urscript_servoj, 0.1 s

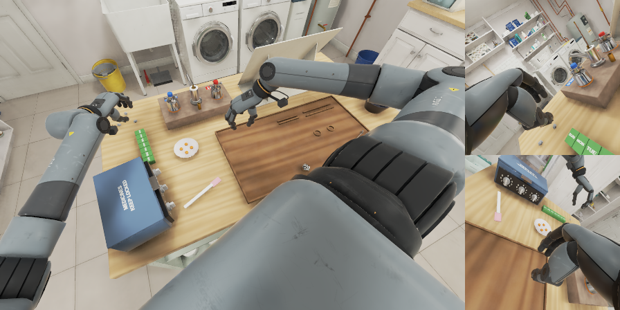R joints -16 85 1 115 108 -51 -49, 446 -379 119, 1 0 -100, 54 84 1, 38, tips 17 20 124, 26 74 125, 6 74 124, -13 41 66. L joints 51 14 -42 65 48 -29 -5, 745 -79 148, 33 -33 -89, -62 63 -47, 32, tips 17 -23 124, 26 -71 125, 6 -71 124, -15 -71 121. Torso joints 772. Base. Head -40 57. Camera 104 -46 634, 42 -36 -83, -65 -76 0
servoj([-0.2771, 1.4907, 0.0243, 2.0047, 1.8898, -0.8880, -0.8590]) # right
rq_move(155) # right
set_thumb([0.017, 0.020, 0.124]) # right
set_index([0.026, 0.074, 0.125]) # right
set_middle([0.006, 0.074, 0.124]) # right
set_ring([-0.013, 0.041, 0.066]) # right
servoj([0.8849, 0.2470, -0.7369, 1.1293, 0.8452, -0.5127, -0.0909]) # left
rq_move(171) # left
set_thumb([0.017, -0.023, 0.124]) # left
set_index([0.026, -0.071, 0.125]) # left
set_middle([0.006, -0.071, 0.124]) # left
set_ring([-0.015, -0.071, 0.121]) # left
set_torso([0.772])
set_base([0.000, 0.000, 0.0000])
set_head([-0.7031, 0.9871])

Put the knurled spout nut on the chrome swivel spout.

servoj([-0.5333, 1.4781, 0.2305, 2.0199, 1.9863, -0.9539, -1.0717]) # right
rq_move(154) # right
set_index([0.026, 0.073, 0.125]) # right
servoj([0.8846, 0.2471, -0.7364, 1.1306, 0.8422, -0.5137, -0.0887]) # left
set_thumb([0.017, -0.022, 0.124]) # left
set_middle([0.006, -0.070, 0.125]) # left
set_base([0.000, 0.000, -0.0002])
